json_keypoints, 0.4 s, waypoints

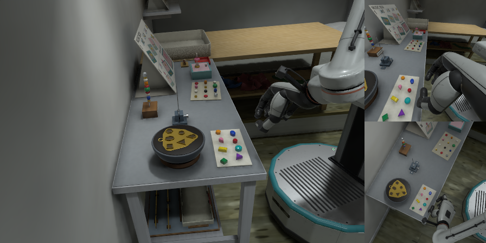R 610 135 90, 44 -28 -85, -50 -86 3, 12, tips 24 43 155, 24 91 157, 9 62 105, -14 57 94, -30 56 84. Base. Camera 1029 698 540, -25 -80 -54, -94 34 -7
{"arm": {"points": [557.7, 168.9, 192.3, 618.1, 148.8, 89.3, 601.8, 120.9, 90.3], "thumb": [24.3, 42.7, 154.7], "index": [24.4, 90.8, 157.1], "middle": [8.7, 62.0, 105.3], "ring": [-13.9, 56.9, 94.0], "little": [-29.9, 56.0, 84.4]}, "base": [0.0, 0.0, 0.000]}

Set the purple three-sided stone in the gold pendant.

{"arm": {"points": [560.1, 168.8, 190.6, 620.2, 148.7, 87.5, 604.0, 120.9, 88.5], "thumb": [24.2, 42.9, 155.2], "index": [23.9, 90.7, 156.8], "middle": [8.6, 62.2, 105.8], "ring": [-14.7, 57.0, 93.7], "little": [-29.5, 56.0, 84.2]}, "base": [59.7, 0.0, 0.000]}
